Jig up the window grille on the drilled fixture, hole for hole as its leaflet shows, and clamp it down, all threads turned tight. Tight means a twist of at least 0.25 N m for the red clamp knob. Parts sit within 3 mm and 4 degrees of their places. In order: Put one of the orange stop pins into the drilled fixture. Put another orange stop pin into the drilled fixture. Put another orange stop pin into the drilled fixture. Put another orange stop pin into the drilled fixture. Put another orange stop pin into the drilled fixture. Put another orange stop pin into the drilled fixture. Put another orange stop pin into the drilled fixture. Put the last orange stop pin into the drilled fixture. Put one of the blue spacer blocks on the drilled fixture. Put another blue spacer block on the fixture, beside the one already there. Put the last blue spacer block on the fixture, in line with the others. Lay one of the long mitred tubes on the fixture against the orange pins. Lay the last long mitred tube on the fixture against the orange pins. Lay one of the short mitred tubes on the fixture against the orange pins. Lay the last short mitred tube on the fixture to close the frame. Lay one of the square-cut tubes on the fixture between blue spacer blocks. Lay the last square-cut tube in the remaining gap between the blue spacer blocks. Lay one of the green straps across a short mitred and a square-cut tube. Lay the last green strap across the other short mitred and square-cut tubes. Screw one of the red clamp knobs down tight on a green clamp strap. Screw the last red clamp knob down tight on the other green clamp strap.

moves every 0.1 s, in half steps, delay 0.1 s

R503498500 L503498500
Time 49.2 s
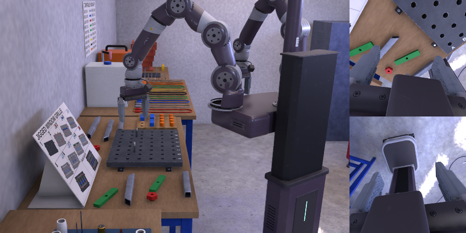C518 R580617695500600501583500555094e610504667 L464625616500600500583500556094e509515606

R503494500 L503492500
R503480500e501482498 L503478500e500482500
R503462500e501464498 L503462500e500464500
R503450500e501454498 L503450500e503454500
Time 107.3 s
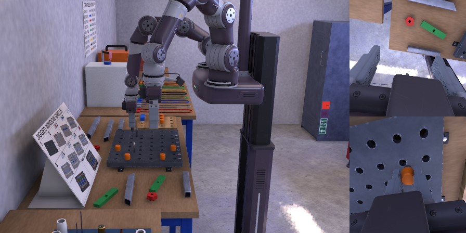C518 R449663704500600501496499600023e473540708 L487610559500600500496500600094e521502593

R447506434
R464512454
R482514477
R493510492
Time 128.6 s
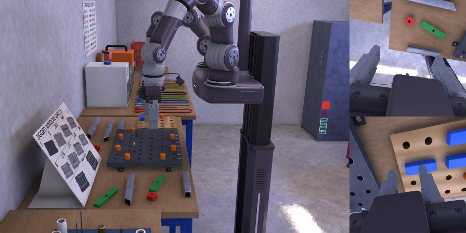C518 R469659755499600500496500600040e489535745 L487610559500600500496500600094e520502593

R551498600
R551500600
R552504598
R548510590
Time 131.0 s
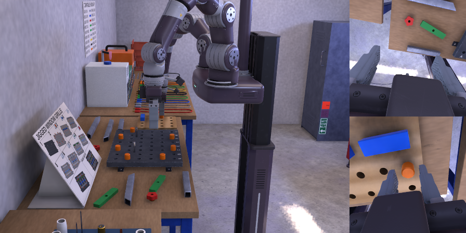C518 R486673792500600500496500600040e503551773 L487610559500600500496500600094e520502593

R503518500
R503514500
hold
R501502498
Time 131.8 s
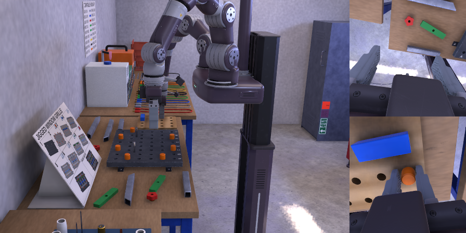C518 R486676792500600501496499600023e503554773 L487610559500600500496500600094e520502593

hold
R500490500
R500476500
R502456491
R503436475
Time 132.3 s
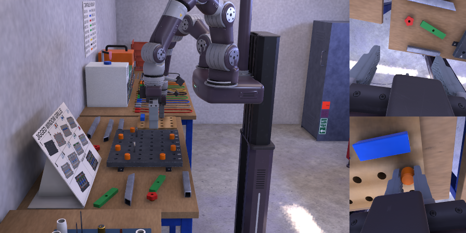C518 R486673792500600501496499600023e503549772 L487610559500600500496500600094e520502593

R505440446
R503462418
R504484396
R504494391
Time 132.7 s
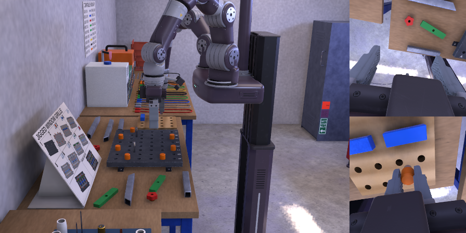C518 R487664782499600501496499600023e502540766 L487610559500600500496500600094e520502593

R505498389e475490437
R504500391e473494433
R505500392
R506498390
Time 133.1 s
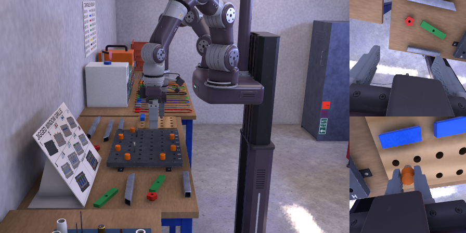C518 R487663759499600501496499600023e497537753 L487610559500600500496500600094e521502593

R504498391e476498415
R504498391e468500412 Le498500499
R504502401
R504506414
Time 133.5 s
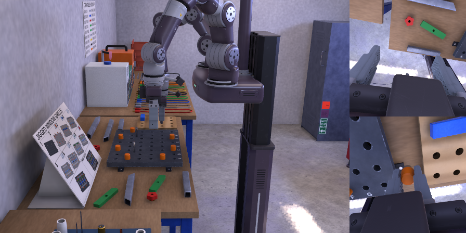C518 R489663732500600501496499600023e488536730 L487610559500600500496500600094e520502593

R505510436
R505514464
R503512485
R500506497
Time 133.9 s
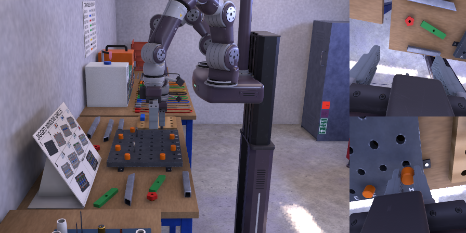C518 R489666721500600501496499600023e487539722 L487610558500600500496500600094e520502593

hold
hold
hold
R503500500
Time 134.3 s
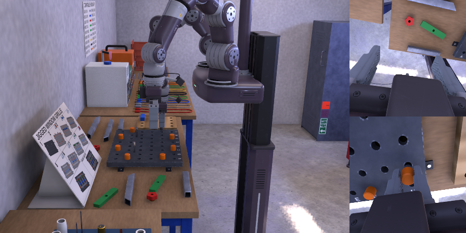C518 R489666720500600500496500600023e486539722 L487610559500600500496500600094e520502593

R503504500
R502508501
R502510501
R502510501
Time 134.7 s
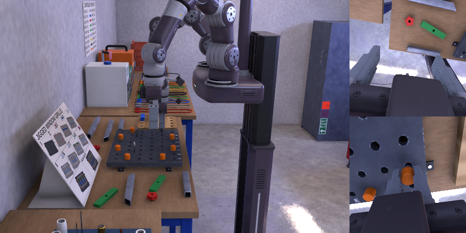C518 R489668720500600500496500600023e486541721 L487610559500600500496500600094e520502593

R502508501
R503508502
R502510501
R502512501
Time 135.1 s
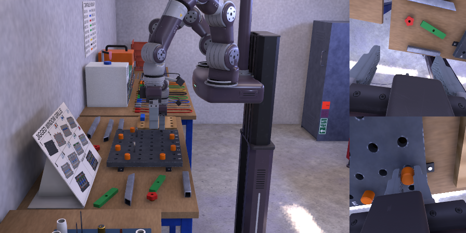C518 R489671720499600500496500600023e485544722 L487610559500600500496500600094e520502593

R503510500
R503508500
R503508500
R503506500
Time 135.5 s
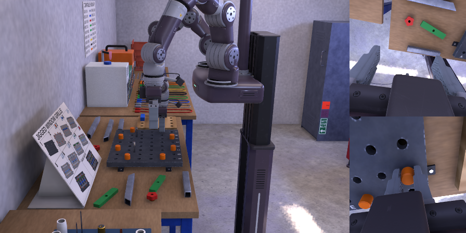C518 R489673720500600500496500600023e485546722 L487610559500600500496500600094e520502593

hold
hold
R500500500500500500511
hold
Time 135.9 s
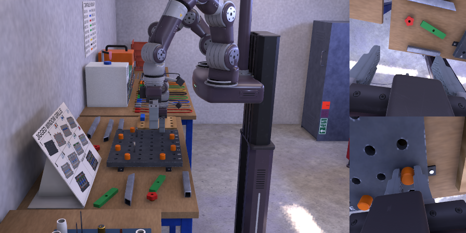C518 R489673720500600500496500600025e485546722 L487610559500600500496500600094e520502593

hold
hold
R503496502
R503484502
R502466501499498502500
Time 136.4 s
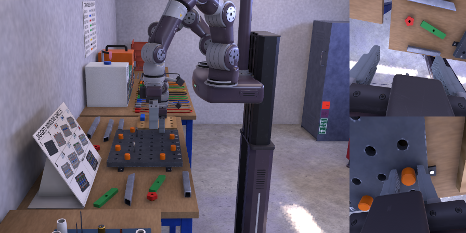C518 R489673720500600500496500600034e485545722 L487610559500600500496500600094e520502593

R497444510500488500500
R493430522500476500506
R488446540500456500500
R484472555500440500500
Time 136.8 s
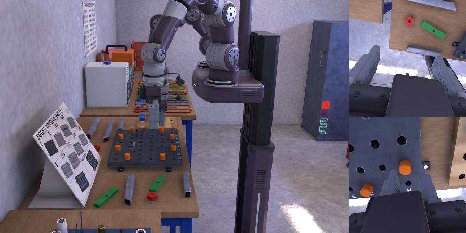C518 R488663722499600500487500599040e488536724 L487610559500600500496500600094e520502593

R480492560500432500500
R478498561500430500500e504500548
R476500562501430498500e506502546
R479498562503430500500e500502544 Le502504501
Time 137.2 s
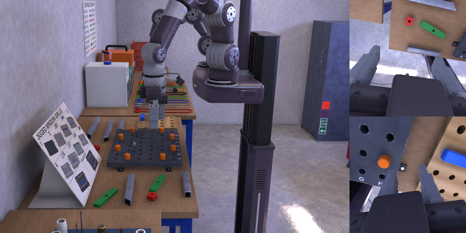C518 R484659734499600499443500582040e489532734 L487610559500600500496500600094e520502593

R478498563502430501500
R478498563502432501500
R477500565500430500500
R476504562502432501500
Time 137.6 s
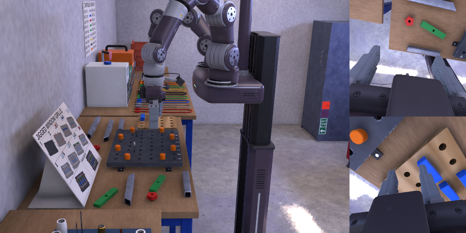C518 R479659747499600500410499544040e487533745 L487610559500600500496500600094e521503593

R480518555502440501500
R484528543503454500500
R490528527503472500500
R493522512502488501500
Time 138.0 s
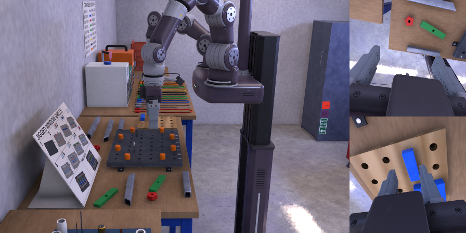C518 R475663758500600500400500502040e484537755 L487610559500600500496500600094e521503593

R496510505
hold
hold
R502500501
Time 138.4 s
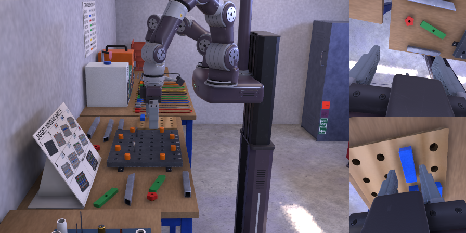C518 R474666760499600500400499497040e483540756 L487610559500600500496500600094e521503593

hold
hold
R502508501
R500518500500498500500
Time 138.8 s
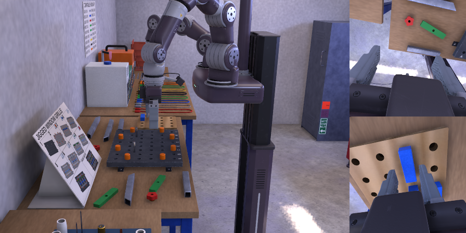C518 R474666760499600501400499497040e483540756 L487610559500600500496500600094e521503593

R501526498
R502526501
R502524501
R502522501
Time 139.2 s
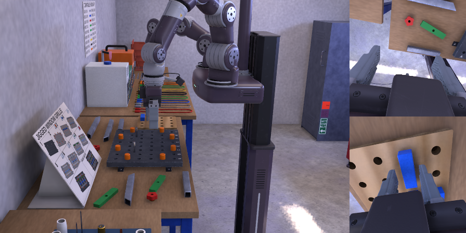C518 R474672760499600500400499496040e483545756 L487610559500600500496500600094e521503593

R501518498
R500514500
hold
hold
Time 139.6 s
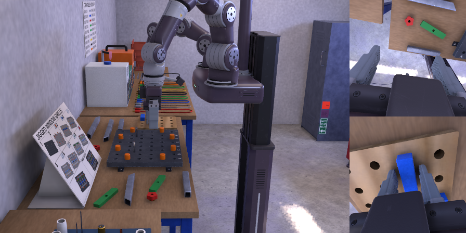C518 R474676760499600500400499496040e483550756 L487610559500600500496500600094e521503593

R502498501
hold
hold
R501498498500500500460
hold
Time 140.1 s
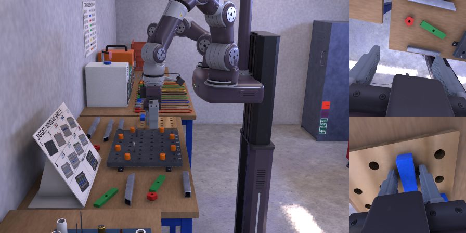C518 R474676760499600501400499496040e483550756 L487610559500600500496500600094e521503593

hold
R502500501
R502496501
R502484501
R502468497
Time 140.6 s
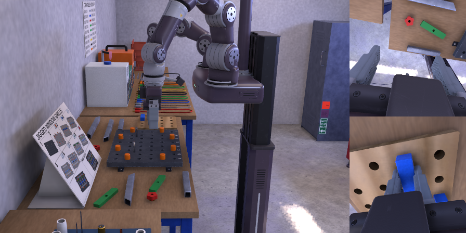C518 R474676760499600501400499496023e483550756 L487610559500600500496500600094e521503593

R504450478
R505438456
R506454425
R506478400
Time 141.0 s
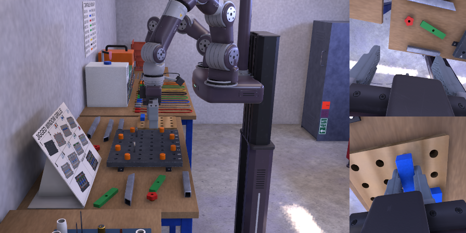C518 R474667756499600501400499496023e484540751 L487610559500600500496500600094e521502593

R509494390
R510498388
R510500388
R509500390
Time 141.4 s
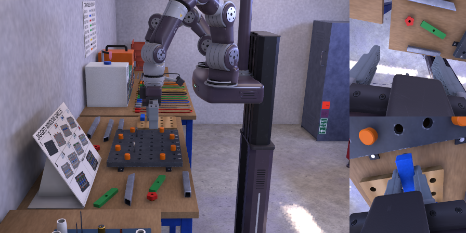C518 R475664731499600501400499496023e487538726 L487610559500600500496500600094e521503593

R508500392
R508500392
R511500391
R509500390
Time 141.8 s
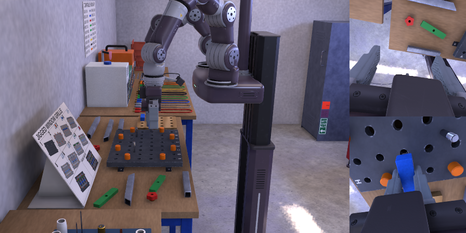C518 R476664710499600501400499496023e488538712 L487610559500600500496500600094e521502593

R509500390
R510502393
R511502394e488502404 Le500502500
R511500394
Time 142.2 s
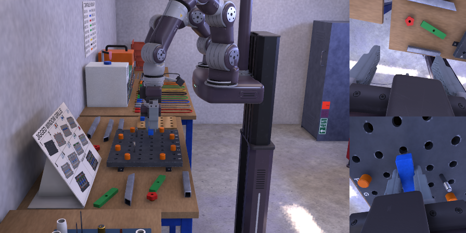C518 R477664686499600501400499496023e489538692 L487610559500600500496500600094e521502593

R510502396
R510502396
R507502406
R507502420
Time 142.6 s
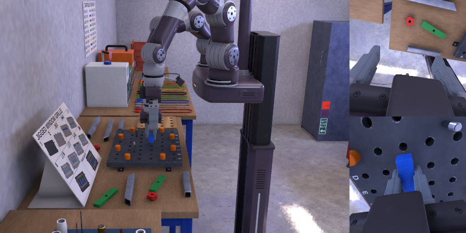C518 R479664663499600501400499496023e492539674 L487610558500600500496500600094e521503593

R505506446
R503508470
R501506488
hold
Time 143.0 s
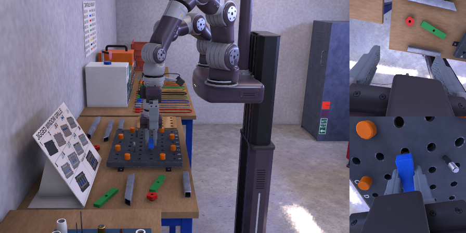C518 R480666651500600500400500496023e495542667 L487610558500600500496500600094e521503593

R502498501
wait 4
R500498503
hold
hold
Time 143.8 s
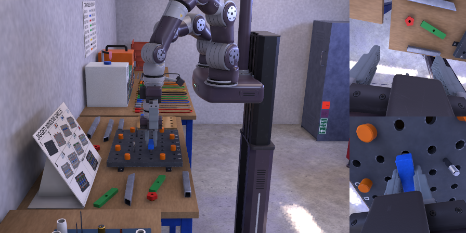C518 R480666651499600500400499496023e495543667 L487610559500600500496500600094e521503593

hold
R502500501497500500500
R503502500496500499500
R503506502496500499500
R502508501
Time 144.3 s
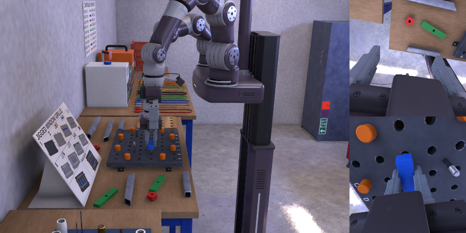C518 R480667650500600498400500496023e495543668 L487610558500600500496500600094e521503593

R502510501
R503508502
R503508502
R502510501
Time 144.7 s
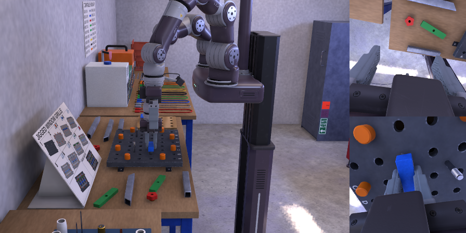C518 R480669650500600498400500496023e495545668 L487610559500600500496500600094e521503593

R502508501
R502508501
R502508501
R502508501
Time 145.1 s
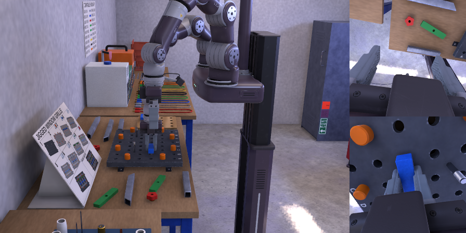C518 R480672650500600497400500496023e494548667 L487610559500600500496500600094e521503593

R502506501
hold
hold
hold
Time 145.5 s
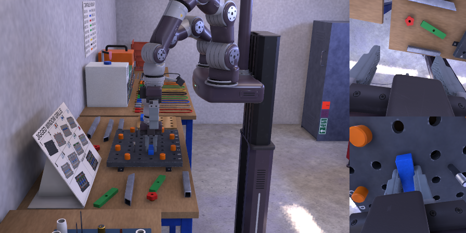C518 R480673650500600498400499496023e494549667 L487610558500600500496500600094e521503593

R500498503
hold
hold
hold
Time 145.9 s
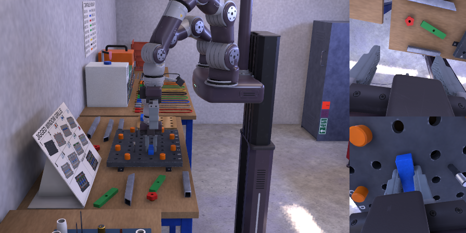C518 R480673651500600497400500496023e494549667 L487610558500600500496500600094e521503593

hold
R502498501
hold
hold
R502498501500500500511
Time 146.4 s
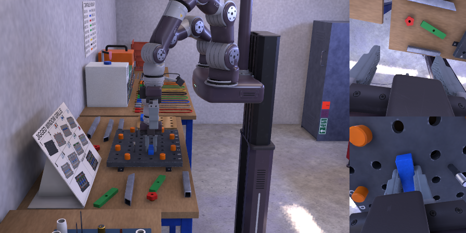C518 R480673650500600497400500496023e494549667 L487610559500600500496500600094e521503593

hold
hold
hold
R502496504500500500506
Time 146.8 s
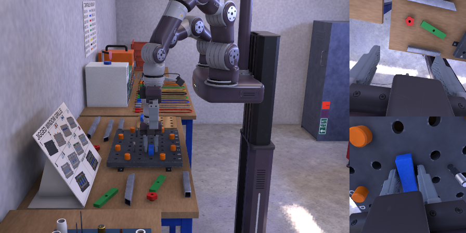C518 R480673650500600497400500496034e494549667 L487610558500600500496500600094e521503593

R503484510
R501472523
R500468557
R499472589
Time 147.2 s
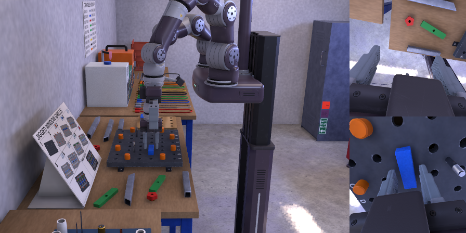C518 R480668656500600497400500496040e493544671 L487610558500600500496500600094e521503593

R498482608
R497494615
R499500619502500501500
R501500620
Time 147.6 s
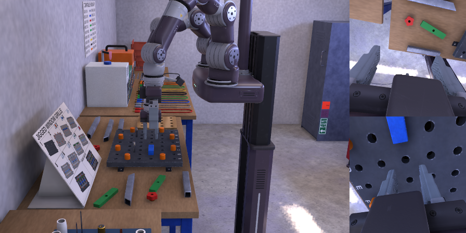C518 R478666676500600497400500496040e491541684 L487610559500600500496500600094e521503593

R502500618
R502500616503500500500
R502500618
R501500617
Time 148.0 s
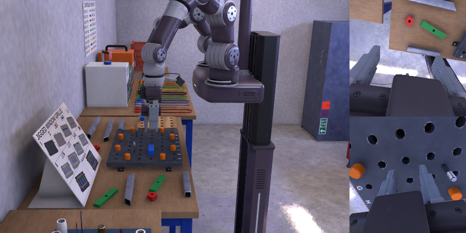C518 R477666701500600498400500496040e491540704 L487610559500600500496500600094e521503593

R502502618
R501502617
R501500617
R501500617
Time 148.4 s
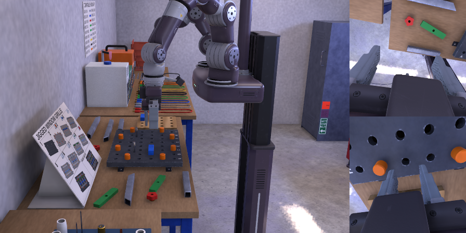C518 R475666728500600498400500496040e493541728 L487610559500600500496500600094e521503593

R501500617504500501500
R501502617
R498500618
R498498618
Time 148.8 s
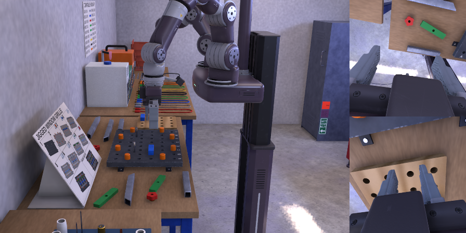C518 R474666750499600498400499496040e494542741 L487610559500600500496500600094e521503593

R498498618
R497500615
R498500603
R499500586504500501500
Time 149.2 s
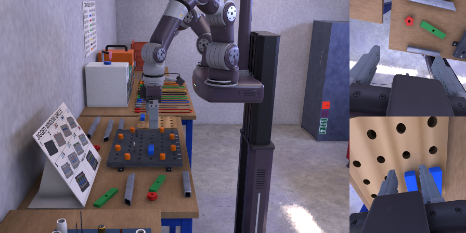C518 R473666774500600499400499496040e498546755 L487610559500600500496500600094e521503593

R500498560
R500498537
hold
R502498504
